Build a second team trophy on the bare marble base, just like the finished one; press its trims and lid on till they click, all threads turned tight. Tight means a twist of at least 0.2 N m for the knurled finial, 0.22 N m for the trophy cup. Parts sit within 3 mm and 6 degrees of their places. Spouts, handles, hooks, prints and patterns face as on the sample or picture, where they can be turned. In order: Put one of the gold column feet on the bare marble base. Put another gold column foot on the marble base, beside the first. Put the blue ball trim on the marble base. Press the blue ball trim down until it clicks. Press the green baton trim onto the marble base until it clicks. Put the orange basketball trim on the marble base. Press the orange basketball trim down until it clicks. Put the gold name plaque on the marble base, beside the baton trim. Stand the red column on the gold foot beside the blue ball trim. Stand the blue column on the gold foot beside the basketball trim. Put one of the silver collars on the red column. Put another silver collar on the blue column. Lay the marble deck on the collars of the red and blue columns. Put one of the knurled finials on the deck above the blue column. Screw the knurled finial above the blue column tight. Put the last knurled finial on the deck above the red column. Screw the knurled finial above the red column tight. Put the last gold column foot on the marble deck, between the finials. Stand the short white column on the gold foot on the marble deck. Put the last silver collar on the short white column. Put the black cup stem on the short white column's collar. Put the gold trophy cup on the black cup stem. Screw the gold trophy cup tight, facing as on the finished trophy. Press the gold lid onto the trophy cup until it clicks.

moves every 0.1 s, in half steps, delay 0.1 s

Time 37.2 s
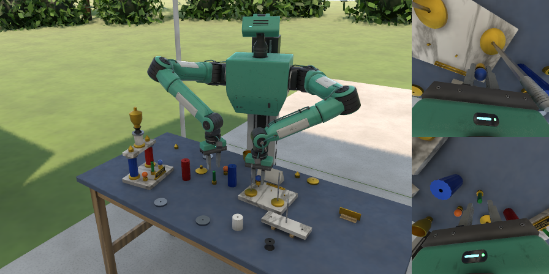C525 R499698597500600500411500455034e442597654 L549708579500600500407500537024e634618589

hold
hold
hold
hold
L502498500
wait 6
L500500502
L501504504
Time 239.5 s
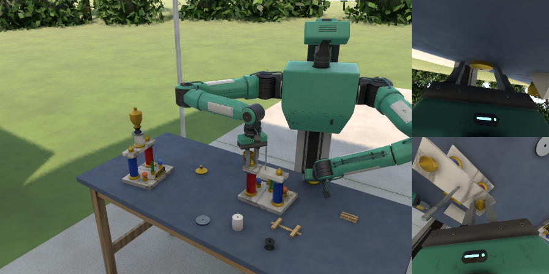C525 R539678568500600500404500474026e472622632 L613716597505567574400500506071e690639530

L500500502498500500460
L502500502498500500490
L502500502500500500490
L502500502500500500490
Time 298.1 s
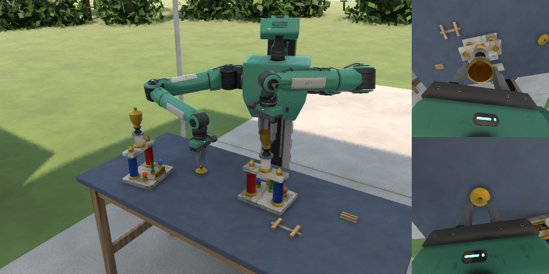C525 R484706624500600500445500417034e427634693 L552642558501600500465500594057e643595579

L505498503500602500500
L505498503500602500500
L505498503500602500500e495518495
L504498501500604500500
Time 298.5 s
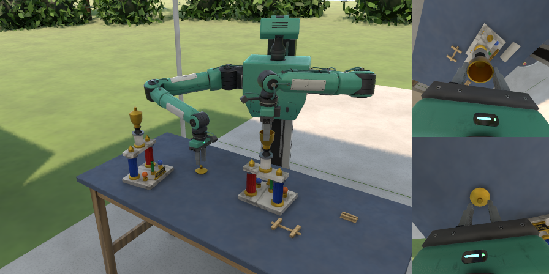C525 R485706624499600500445500417034e427634693 L552642558501600500539500592057e643599578

L504498501500602500500e495512497
L504498501500600500500
L504498501500602500500
L504498501500602500500e495512497
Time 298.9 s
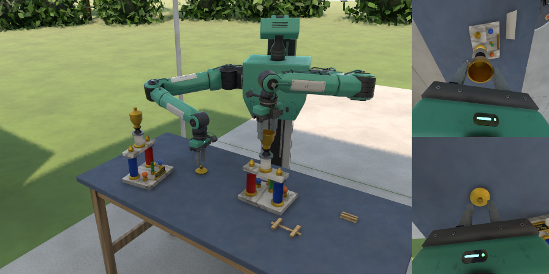C525 R485706624499600500445500417034e427634693 L552642558501600499592500540057e643602578

L504498501500598500500
L504498501500578500500
L504498501500548500507
L502498502500496500500e496496501
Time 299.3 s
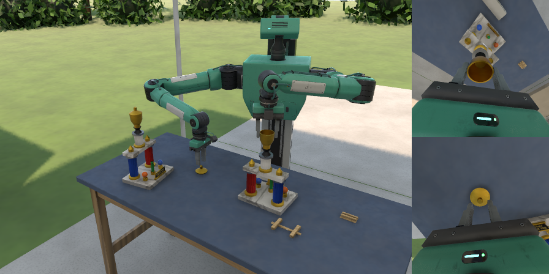C525 R485706624499600500445500417034e427634693 L553642558500600500599499484064e643604577

L502498502500448500500e496490503
L502498502500414500500
L502498502500396500500
L502498502500388500500e496486503
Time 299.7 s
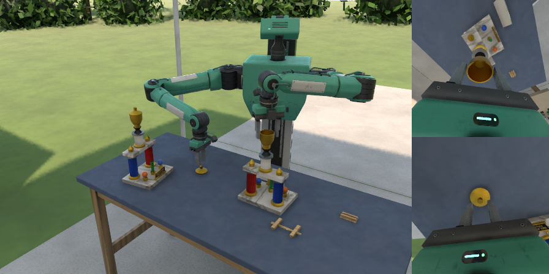C525 R485706624499600500445500417034e427634693 L553642558501600500587500549064e643602578

L502498502500390500500
L502498502500388500500e499484504
L502498502500388500500
L502498502500388500500
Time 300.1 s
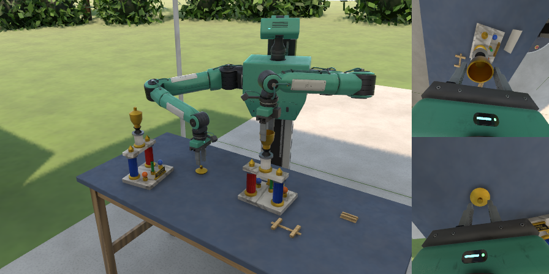C525 R485706624499600500445500417034e427634693 L552642558501600500523500597064e643598579

L503498504500388500500e499486504
L504498501500388500500
L502496502500388500500e497484505
L502498502500388500500
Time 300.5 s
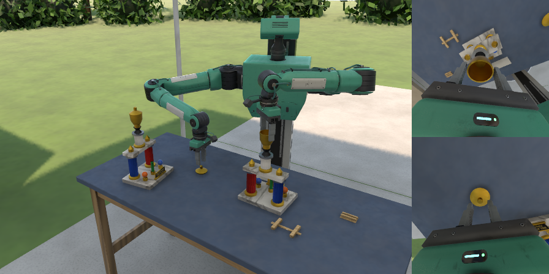C525 R485706624499600500445500417034e427634693 L553642558501600500452500588064e643595580

L502498502500390500500e499482506
L504500501500390500500
L502498502498390500500
L502498502498388502500e497480507
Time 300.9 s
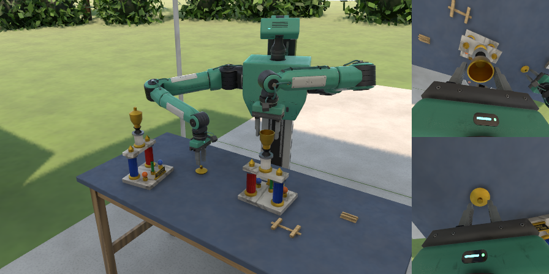C525 R485706624499600500445500417034e427634693 L552642558500600500401500514064e643591581

L502498502500386502500
L502496502500388502500e496478509
L502498502500394500500
L502498502500414500500
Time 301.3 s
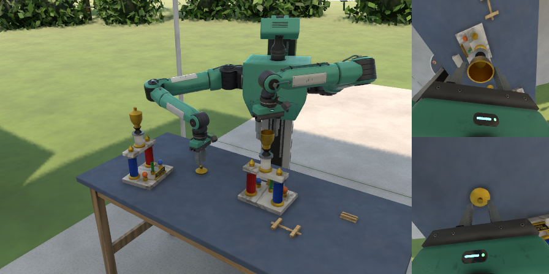C525 R485706624499600500445500417034e427634693 L552642558500600500416500445064e643586583

L504498501500438500500
L504498501500470500500
L502498502
hold
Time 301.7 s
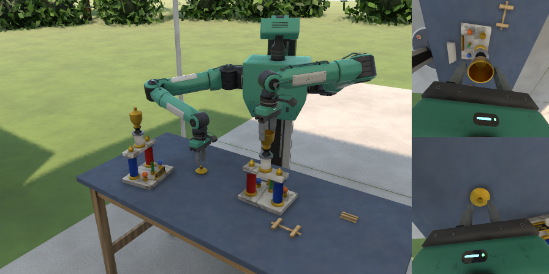C525 R485706624499600500445500417034e427634693 L553642558500600500435500424064e643585583

hold
L502498502500530500491e498504498
L502498502500564500500
L502498502500590502500e501520492
L503498504500606502500
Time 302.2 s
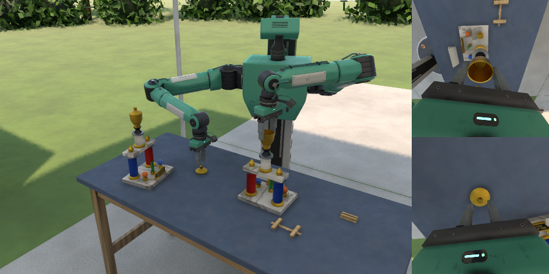C525 R485706624499600500445500417034e427634693 L552642558500600500415500448057e643587583

L503498504498610500500
L503498504498612500500e498524490
L503498504500610502500
L503498504502612502500e497522492
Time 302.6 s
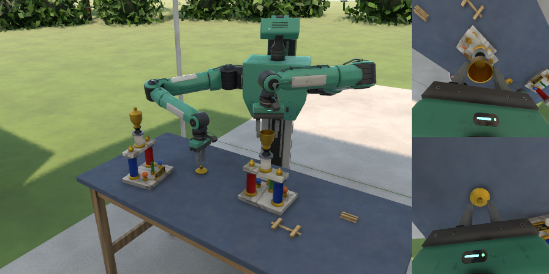C525 R485706624499600500445500417034e427634693 L552642558500600500407500536057e643592581

L505498503500612500500
L505498503500612500500
L505498503500610500500e497518494
L505498503500612500500
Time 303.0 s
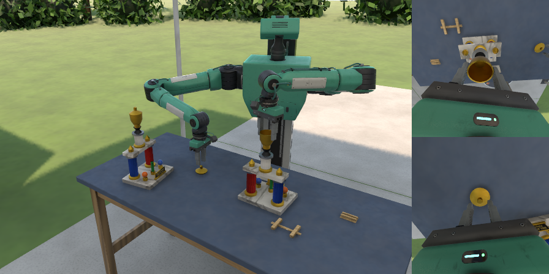C525 R484706624500600500445500417034e427634693 L552642558500600500455500589057e643596579

L505498503500612500500
L505498503500612500500e495518495
L505498503500612500500
L505498503500612500500e497516496
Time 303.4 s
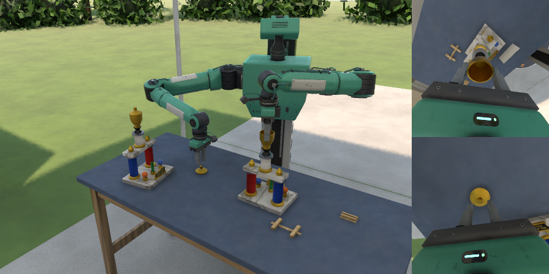C525 R484706624499600500445500417034e427634693 L552642558501600500535500594057e643599578

L505498503500612500500
L504498501500610500500e495514497
L502498502500612500500
L504498501500608500500
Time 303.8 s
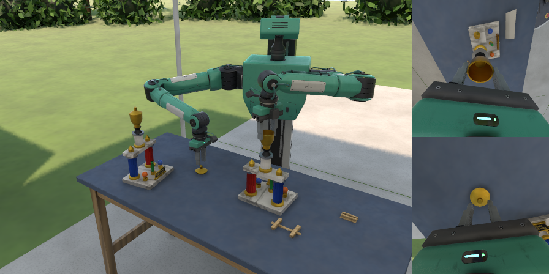C525 R485706624499600500445500417034e427634693 L552642558501600500593499536057e642602578

L504498501500586500500e493510497
L502498502500552500507
L502498502500500500500
L502498502500448500500
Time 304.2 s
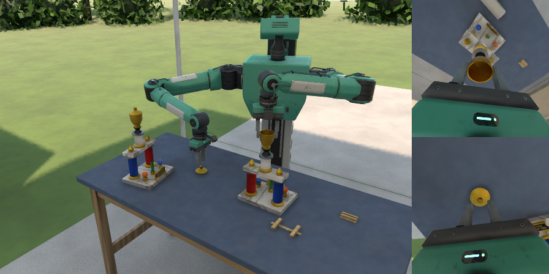C525 R485706624499600500445500417034e427634693 L552642558501600500599499485064e642603577

L504498501500412500500e498490502
L502498502500396500500
L503498504500390500500e496486503
L502498502500390500500
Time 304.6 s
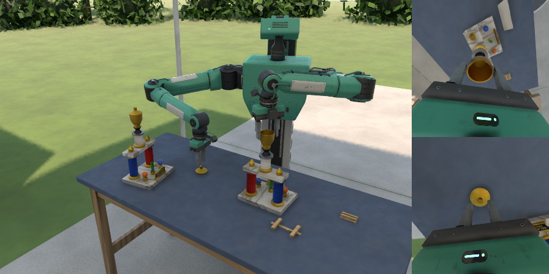C525 R485706624499600500445500417034e427634693 L552642558501600500587499549064e642601578

L504496501500388500500e501486504
L502498502500388500500
L502498502500390500500e499486504
L502498502500388500500
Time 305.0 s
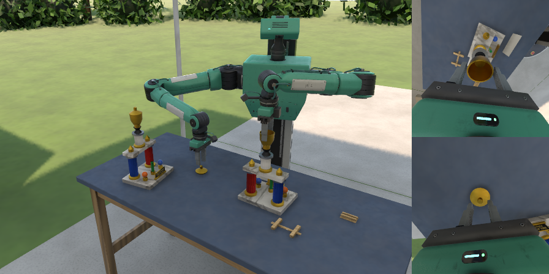C525 R485706624499600500445500417034e427634693 L552642558501600501513499599064e643598579

L502498502500386500500e499484504
L502500502500388500500
L502498502500388500500
L502498502500390500500e499482506
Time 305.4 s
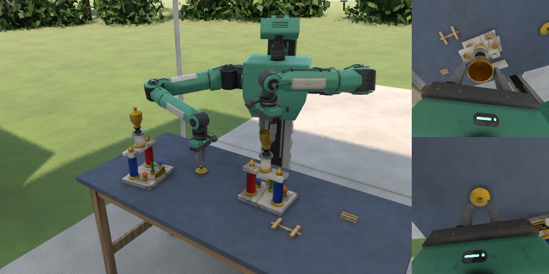C525 R485706624499600500445500417034e427634693 L552642558500600501443500582064e643595580

L504498501500388500500
L502498502500388500500
L502498502500388500500e497482507
L502498502500388500500
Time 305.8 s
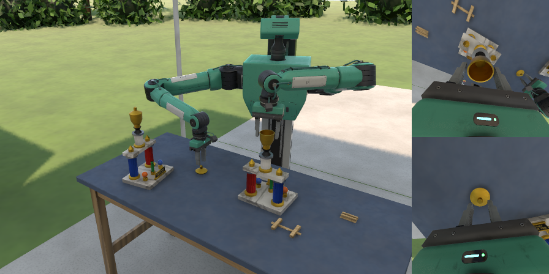C525 R485706624499600500445500417034e427634693 L552642558500600500400500502064e643590581

L502496502498390500500e500476510
L504498501498394500500
L502498502500414500500
L502500502500440500500e495490505
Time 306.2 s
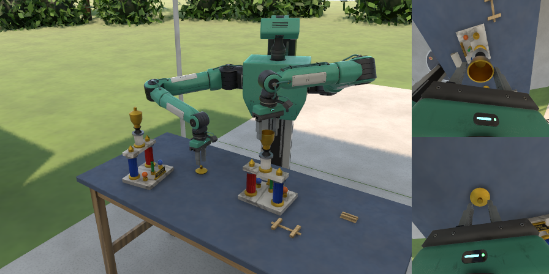C525 R485706624499600500445500417034e427634693 L553642558500600499421500438064e643586583

L502498502500468500500
L502496502
hold
hold
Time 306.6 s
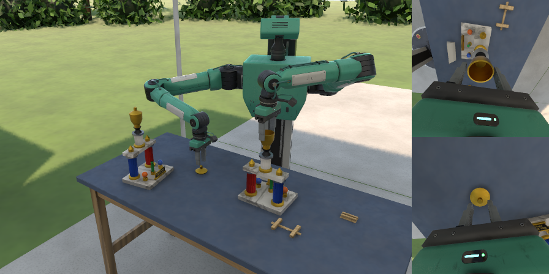C525 R485706624499600500445500417034e427634693 L552642558500600500436500423064e642584584

L502500502500530502491
L502498502500560502500
L504498501500582500500e499518492
L504498501500594500500
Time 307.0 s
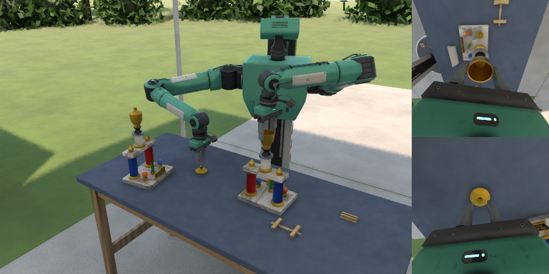C525 R485706624499600500445500417034e427634693 L552642558500600500416500445057e643587582

L504498501500600500497
L503498504500602500500e497522492
L503498504500602500500
L503498504500602500500e497516494
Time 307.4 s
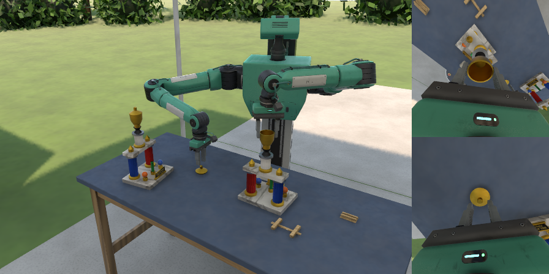C525 R485706624499600500445500417034e427634693 L552642558500600500401500517057e643591581

L505498503500602500500
L505498503500602500500
L505498503500600500500e495520493
L503498504500602500500
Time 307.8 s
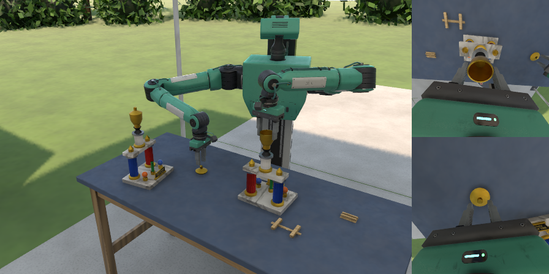C525 R484706624499600500445500417034e427634693 L552642558500600500448500585057e643595579

L503498504502602500500e493516495
L503498504502602500500
L505498503500602500500
L505498503500602500500e497516496
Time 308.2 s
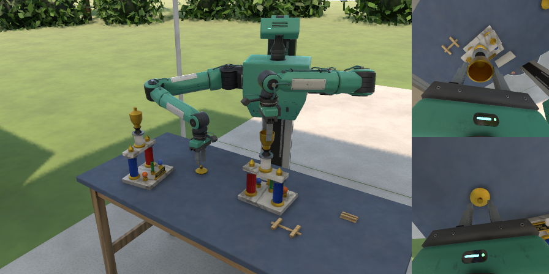C525 R485706624499600500445500417034e427634693 L552642558501600500511500599057e643598578

L504498501500602500500
L503498504500602500500e493512497
L503498504500600500500
L503498504500602500500
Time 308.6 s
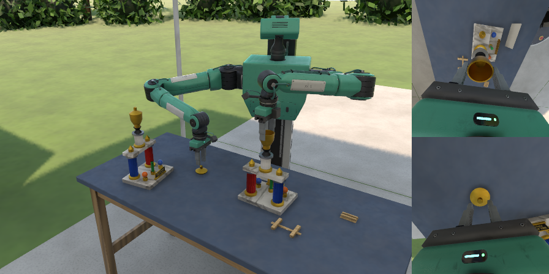C525 R485706624499600500445500417034e427634693 L553642558501600499576500565057e642601578

L503498504502604500500e493512497
L503498504502598500500
L503498504500578500500
L502498502500550500507
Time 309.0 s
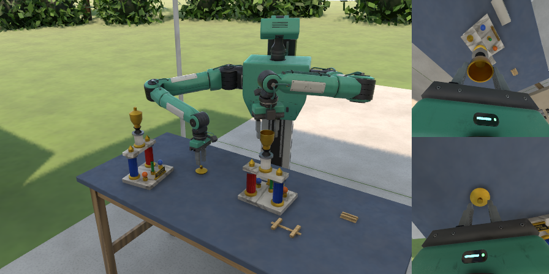C525 R485706624499600500445500417034e427634693 L553642558501600500600499497057e642603577

L505498503500498500500
L505498503500448500500e500492502
L502498502500412500500
L502498500500394500500
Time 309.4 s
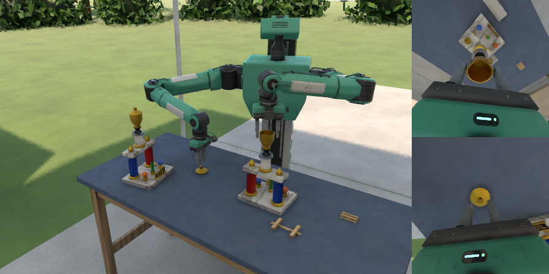C525 R485706624499600500445500417034e427634693 L553642558501600500598499520064e642602578

L502500502500390500500e496488503
L502498502500390500500
L502496502500388500500e499484504
L502498502500388500500
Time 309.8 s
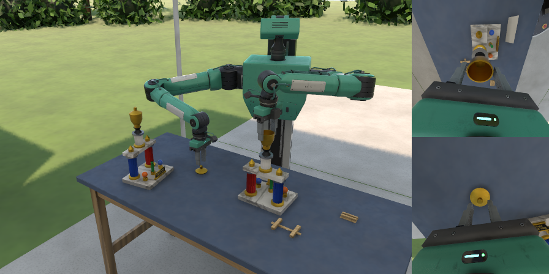C525 R485706624499600500445500417034e427634693 L553642558501600500561499579064e642599578

L502498502500388500500
L502498502500388500500e499486504
L502498502500388500500
L502498502498388500500
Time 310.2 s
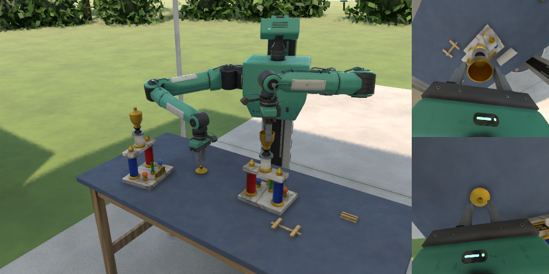C525 R485706624499600500445500417034e427634693 L552642558500600501471500596064e643596579

L504498501500388500500e499482504
L504498501500388500500
L502498502500390500500
L502500502500388500500e497482507
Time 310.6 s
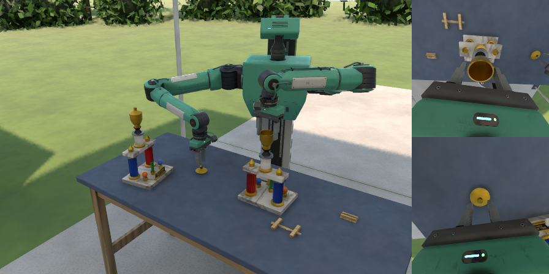C525 R485706624499600500445500417034e427634693 L553642559500600500410500543064e643593580

L502498500500388500500
L502496502500388500500
L502498502498388500500e498480509
L502498502498394500500
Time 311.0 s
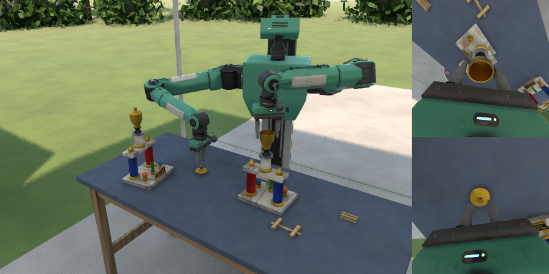C525 R485706624499600500445500417034e427634693 L552642558500600500404500472064e643588582

L502498502500414502500e495482507
L502498502500440502500
L504498501500470500500
L502498502500490500500
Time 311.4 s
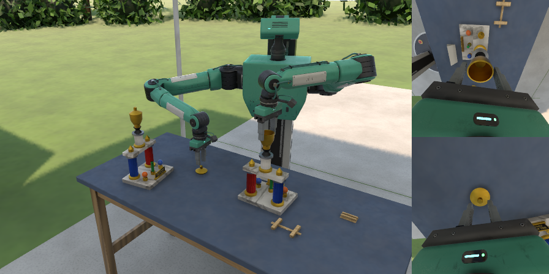C525 R485706624499600500445500417034e427634693 L553642558500600500435500424064e643585583

L502498502
hold
L502498502500506500491
L502498502500532500500
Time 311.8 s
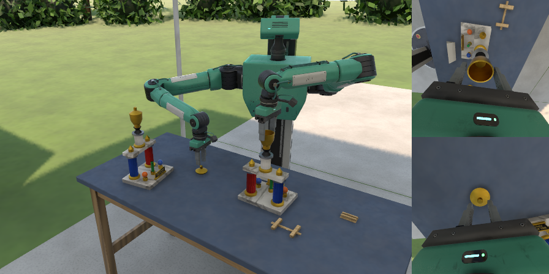C525 R485706624499600500445500417034e427634693 L553642558500600500435500424062e643585583

L503498504500562500500
L503498504498588500500e501520492
L503498504498604500497
L503498504500612500500e499524492
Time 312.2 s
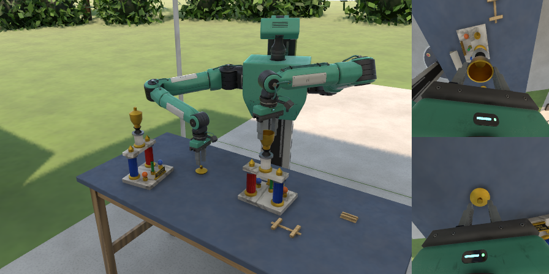C525 R485706624499600500445500417034e427634693 L552642558500600499403500475057e643588582

L503498504500612502500
L503498504500612502500e498526490
L503498504500612500500
L505498503500612500500e497520492
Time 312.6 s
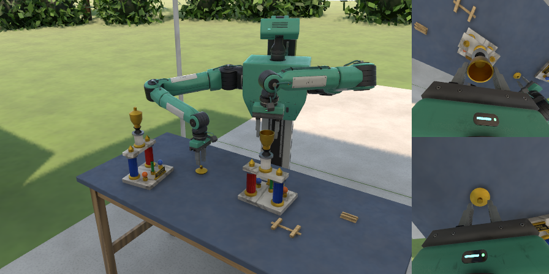C525 R485706624499600500445500417034e427634693 L552642558499600500417500555057e643593580

L505498503500612500500
L505498503500612500500e495518495
L505498503500610500500
L505498503500612500500
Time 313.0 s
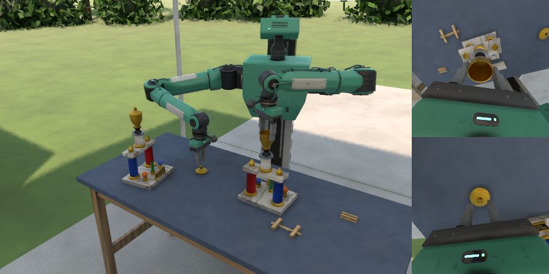C525 R484706624500600500445500417034e427634693 L552642558500600500474500597057e643597579

L505498503500612500500e495518495
L505498503500610500500
L505498503500612500500e495514497
L504498501500612500500
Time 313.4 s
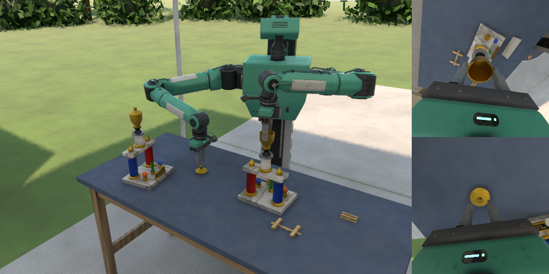C525 R484706624499600500445500417034e427634693 L552642558500600501554500584057e643600578

L504498501500612500500
L504498501500612500500e495514497
L504498501498608500500
L502498502498588502500
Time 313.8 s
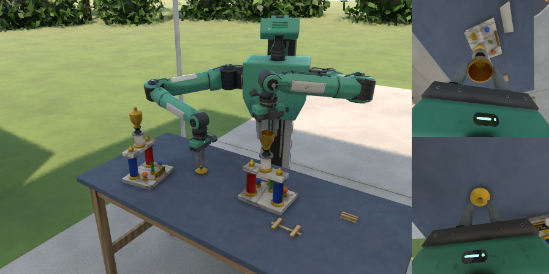C525 R485706624499600500445500417034e427634693 L552642558501600500599499516057e642603577

L502498502500556502507
L502498502500500500500e496498501
L502498502500448500500e498490502
L502496502500412502500
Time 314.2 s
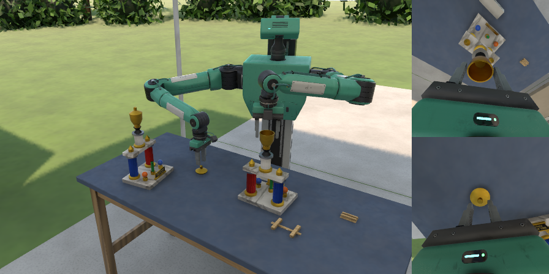C525 R485706624499600500445500417034e427634693 L553642558501600500600499494064e642603577

L502498502500396502500e500490502
L504500501500388500500
L502498502500388500500e496488503
L502498502500388500500
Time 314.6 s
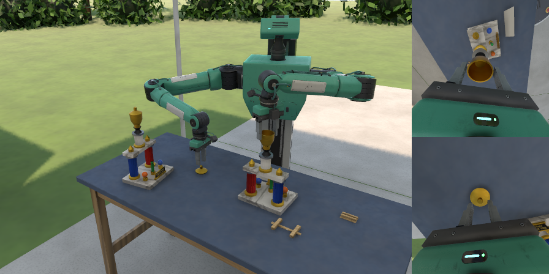C525 R485706624499600500445500417034e427634693 L553642558500600500575500566064e643601578

L502498502500388500500e499486504
L502498502502388500500
L502498502500388500500e499486504
L502498502500388500500
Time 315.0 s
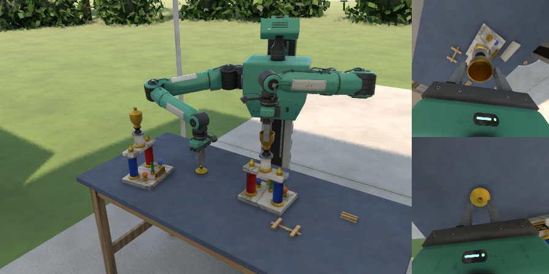C525 R485706624499600500445500417034e427634693 L552642558500600500503500600064e643597579

L504498501500388500500e501484504
L504498501500390502500
L502498502500388502500e501482506
L502498502500388500500
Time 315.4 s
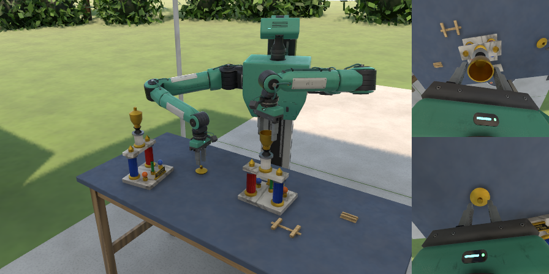C525 R485706624499600500445500417034e427634693 L553642558499600500421499561064e644594580

L502498502500388500500e495480507
L502498502500388500500
L502498502502388500500e495482507
L502498502500390502500
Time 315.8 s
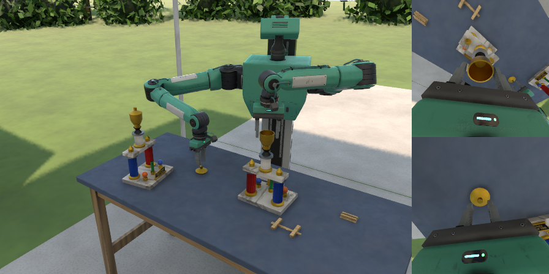C525 R485706624499600500445500417034e427634693 L553642558500600499400500492064e643589582

L504498501500394500500e495482507
L504498501500414500500
L502496502500440500500
L502498502500470500500
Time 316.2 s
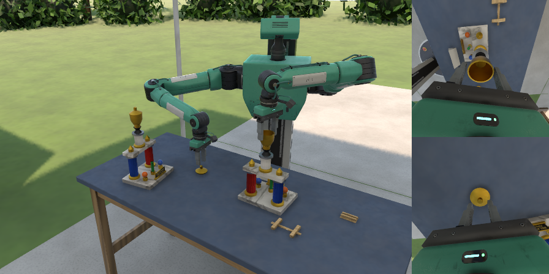C525 R485706624499600500445500417034e427634693 L553642558500600499429500430064e643586583

L502498502500490500500
hold
hold
L502498502500532500491e498506498
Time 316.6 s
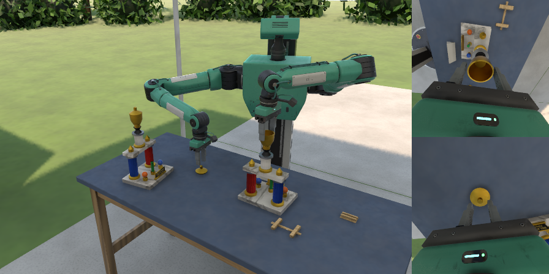C525 R485706624499600500445500417034e427634693 L553642558500600500435500424064e643585583

L502498502500566500500
L502500502500590500500
L503500504500604502500e500524490
L503498504500610500497
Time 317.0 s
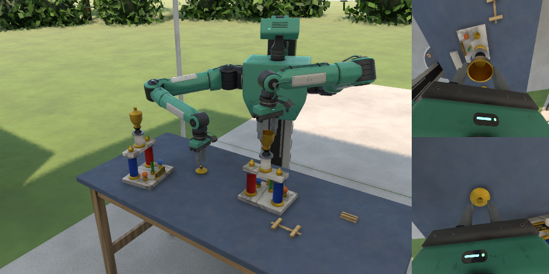C525 R485706624499600500445500417034e427634693 L552642558500600500403500475057e643589582

L503498504500612500500e497522492
L503498504500610500500
L505498503500612500500e497522492
L505498503500612500500
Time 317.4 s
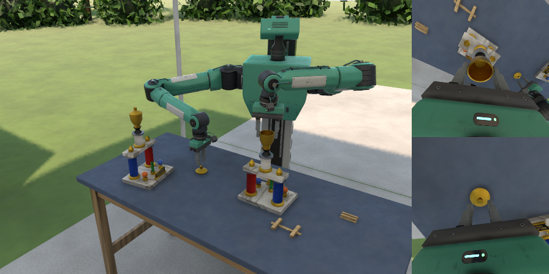C525 R485706624499600500445500417034e427634693 L552642558500600500411500546057e643593580

L505498503500612500500e495520493
L505498503500612500500
L505498503500612500500e493520493
L505498503500612498500
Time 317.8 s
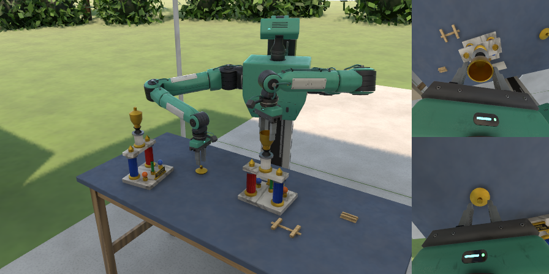C525 R484706624499600500445500417034e427634693 L552642558500600500474500597057e643597579

L505498503500612498500e493516495
L502498502500612500500
L502498502500612500500e495514497
L504498501500612500500
